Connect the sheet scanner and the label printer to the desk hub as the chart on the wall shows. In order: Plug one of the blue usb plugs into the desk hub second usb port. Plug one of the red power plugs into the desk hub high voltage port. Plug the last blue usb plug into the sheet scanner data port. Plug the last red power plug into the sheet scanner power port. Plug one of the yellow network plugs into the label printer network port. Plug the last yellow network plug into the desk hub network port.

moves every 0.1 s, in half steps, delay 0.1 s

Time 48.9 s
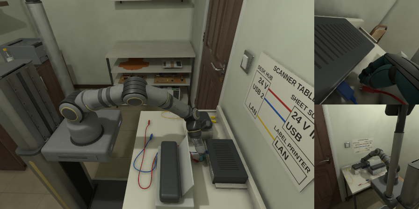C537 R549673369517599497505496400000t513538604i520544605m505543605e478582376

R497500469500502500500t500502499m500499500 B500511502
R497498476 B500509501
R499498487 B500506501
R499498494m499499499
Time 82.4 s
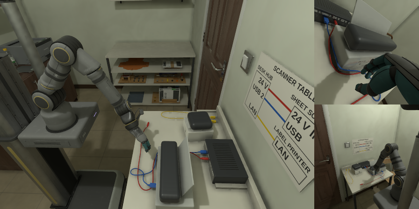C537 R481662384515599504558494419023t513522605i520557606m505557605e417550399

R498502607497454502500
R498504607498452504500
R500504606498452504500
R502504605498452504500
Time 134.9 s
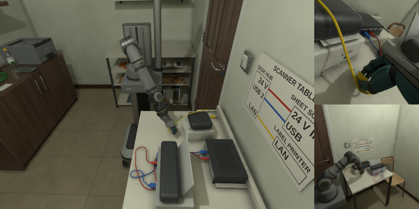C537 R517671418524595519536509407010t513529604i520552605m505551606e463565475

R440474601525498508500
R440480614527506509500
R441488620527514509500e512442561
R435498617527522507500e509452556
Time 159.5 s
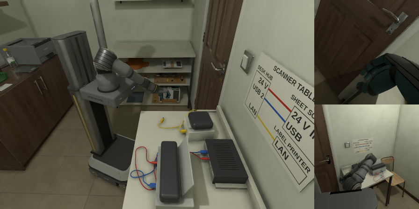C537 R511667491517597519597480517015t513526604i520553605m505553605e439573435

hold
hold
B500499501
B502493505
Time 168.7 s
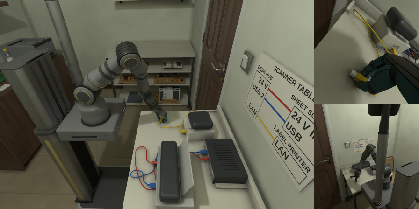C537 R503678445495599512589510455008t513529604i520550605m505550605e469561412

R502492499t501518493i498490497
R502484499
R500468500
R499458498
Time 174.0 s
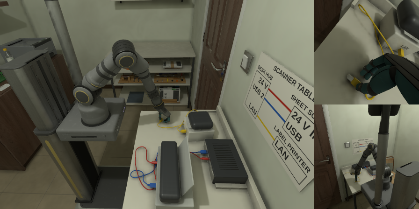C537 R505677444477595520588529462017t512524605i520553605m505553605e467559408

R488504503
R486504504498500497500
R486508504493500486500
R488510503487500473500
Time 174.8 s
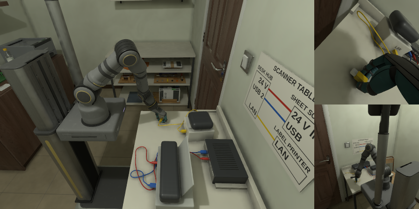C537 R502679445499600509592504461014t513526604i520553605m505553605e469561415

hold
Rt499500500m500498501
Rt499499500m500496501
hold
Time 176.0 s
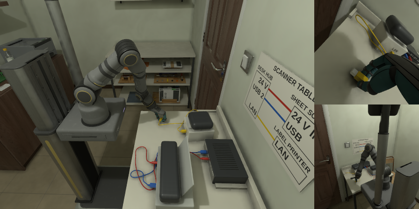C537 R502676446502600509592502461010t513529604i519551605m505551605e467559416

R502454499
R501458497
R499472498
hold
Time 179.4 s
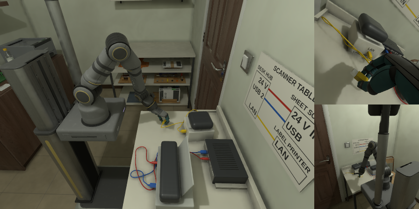C537 R508668425515598511580494441010t513529604i519551605m505551605e460552408

R550492388507544496500
R555494399503544498500t502519493i499490497m500490496
R560496413502544499500
R564496427499546498500e522522483
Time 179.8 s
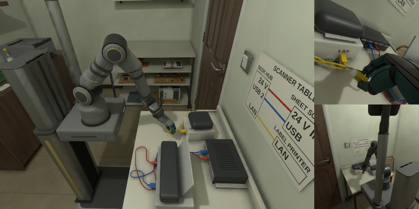C537 R518667406520598510561496421010t513529604i520551605m506551605e460553403

R566496437499546498500
R567498446499546498500
R569498452499544498500
R570498456501544497500
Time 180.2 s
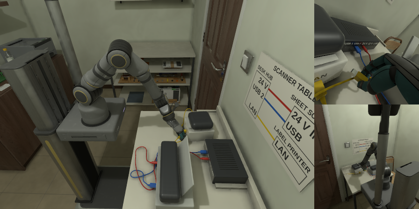C537 R530666396522597504537495407010t513529604i520551605m506551605e465558401

R568498458501544497500
R566498454500544500500
R560498449499544503500
R551498440501544504500
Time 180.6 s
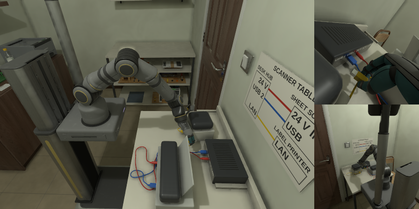C537 R541666388523597498511495401010t512529604i520551605m506551605e472567400

R540498423500544507500
R530498408498542511500
R518500390495534515500
R507500380494524516500
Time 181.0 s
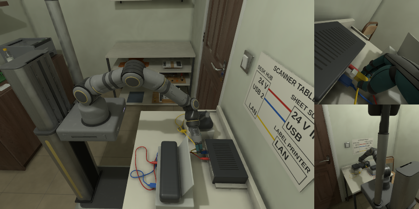C537 R547666373515599493486495401010t512529604i520551605m506551605e476578396

R500504380494508516500
R497510394494494513500
R499520419496484508500
R500528445497482502500
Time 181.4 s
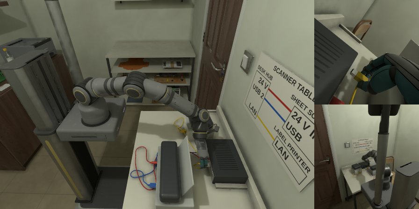C537 R546668354506599489486490401010t512529604i520551605m506551605e477585390

R502530470496484498500
R501526487497488495500
hold
R500506500
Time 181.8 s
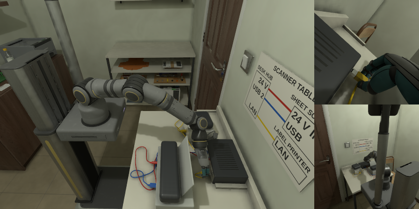C537 R547673350508599488493489401010t512529604i520551605m506551605e477586389

hold
hold
R501500497502504496500
R501502497500508493500
R502502496500508493500
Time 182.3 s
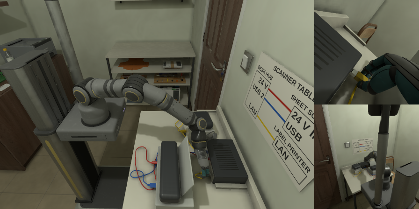C537 R547673350510599488492489401010t512529604i520551605m506551605e477586388

hold
R504498499
hold
R506498501
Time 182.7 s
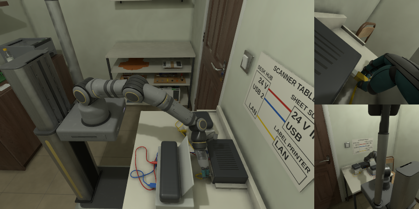C537 R547673349512599488489489401010t512529604i520551605m506551605e477587389

R507500500
R509500499
R509500499
hold
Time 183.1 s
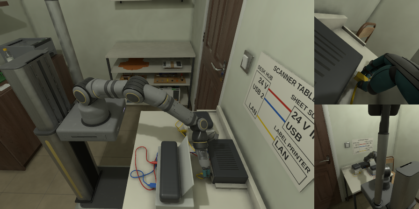C537 R548673349512599488489489401010t512528604i520551605m506551605e477588389

hold
hold
R507500500501500494500t503523491i498489496m498488495
R512502499501500490500t504524489i498488495m498487494
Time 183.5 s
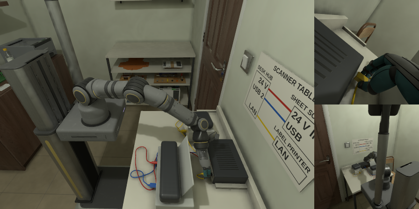C537 R549673349512599488489489401010t512529604i519551605m506551605e477589389

R514502500t504525489
R516500499
R514500500499500496500
R513500501498500494500
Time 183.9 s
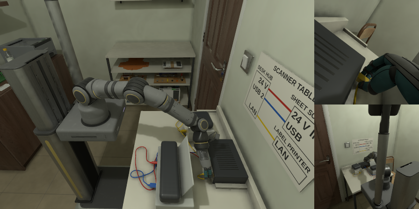C537 R551673349516598488488490401009t510529604i519550605m504551605e478590389

R510498501500498500500
R510496501502496506500
R510498501501498502500
R508502502499502496500
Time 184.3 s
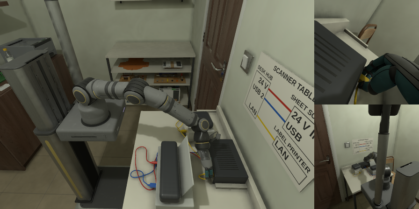C537 R552673349514598488490490401009t510529604i519550605m504551605e478591389

R510500501499500496500
R510498501501498504500
R510498501501498504500
R510500501500500500500
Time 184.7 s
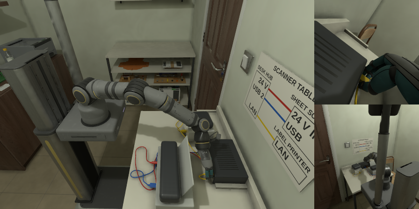C537 R552673349514598488489489401009t509529604i519550605m504551605e478591389

R508500502499500496500
hold
hold
hold
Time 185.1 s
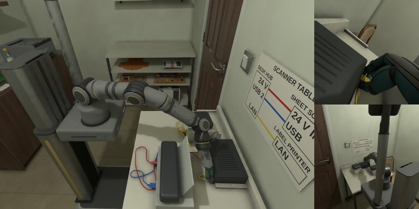C537 R552673349515598488489489401009t509529604i519550605m504551605e478591389

R510500501501500497500
R511500502499500496500
R511500502501498497500
R508498502501498502500
R501498502501498502500
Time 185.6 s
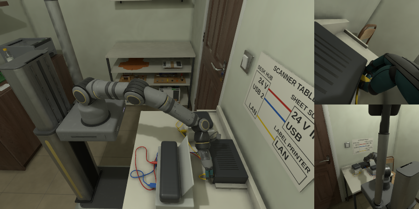C537 R552673349516598488489489401009t509529604i519550605m504551605e478591389

R492500503
R492500503
R494500502
hold
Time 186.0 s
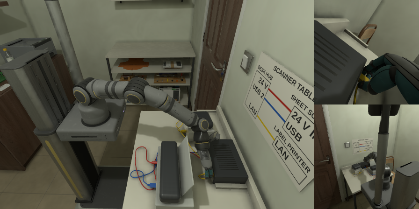C537 R551673349516598488489489401009t511529604i519551605m504551605e478589389

hold
R500500500
Rt503518493i499492497m500491496
R502500499t502505498i500499499m501499498
R502496499t502495500i501504500m501504499
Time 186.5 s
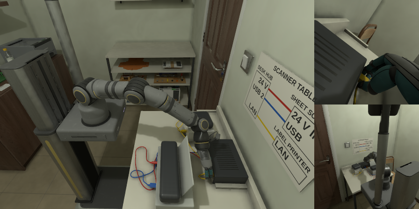C537 R551673349516598488489489401010t511529604i520551605m505551605e478590389

R501484502t502494501i500505501m501505500
R499468506i500503501m500503501
R495448515t501492500i500507500m500507500
R493434529502502499500t500494500m500505500
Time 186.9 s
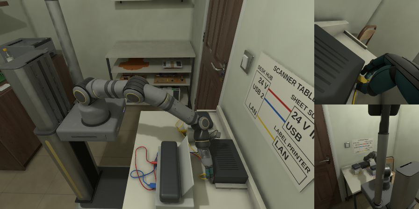C537 R551669350516598488489489401022t513522605i520557606m505557605e477586389

R492424553503504498500
R492422575506504498500i500501500
R488426591507504496500
R486430598506502494500
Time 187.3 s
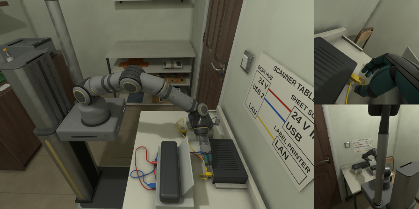C537 R550656362517598490487492401030t513518605i520561605m505560605e474574392

R480438604506500491500
R475446607505498489500
R469454609507496488500
R465462610507496486500
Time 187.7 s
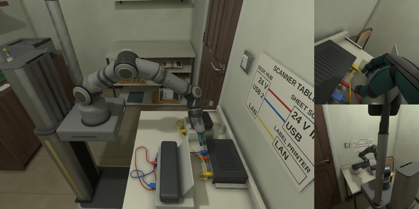C537 R546646380524597493488496401030t513518605i520560605m505560605e468563398

R462472609507496486500
R463484608506496487500
R468494597504498488500
R475498581503498491500
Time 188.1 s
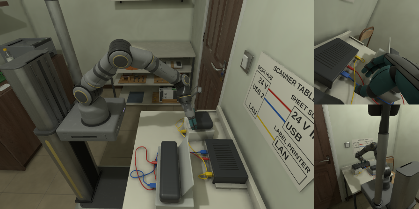C537 R540642399533594497490500401030t513518605i520560605m505560605e463556404

R482498560504498492500
R486496540
R493496522
R498498508500500500500
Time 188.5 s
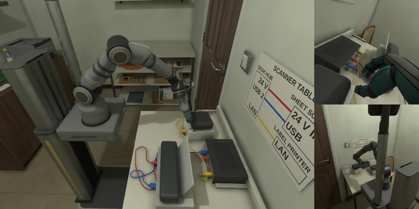C537 R537641408536593499491502400030t513518605i520560605m505560605e462554407

R501498502
hold
hold
hold
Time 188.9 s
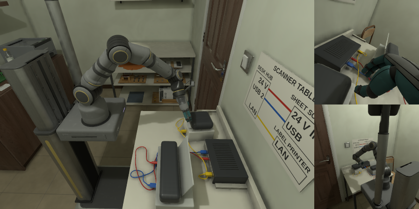C537 R537641409536593499491502400030t513518605i520560605m505560605e462554407

hold
hold
hold
hold
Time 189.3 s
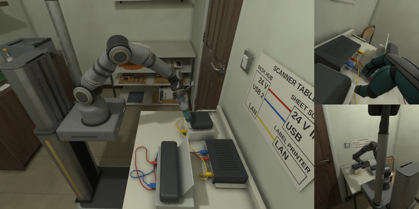C537 R537641409536593499491502400030t513518605i520560605m505560605e462554407

hold
hold
hold
hold
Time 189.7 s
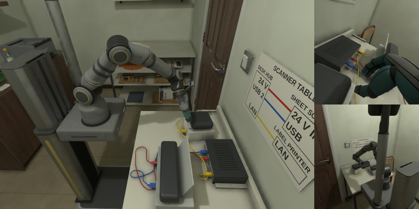C537 R537641409536593499491502400030t513518605i520560605m505560605e462554407

done
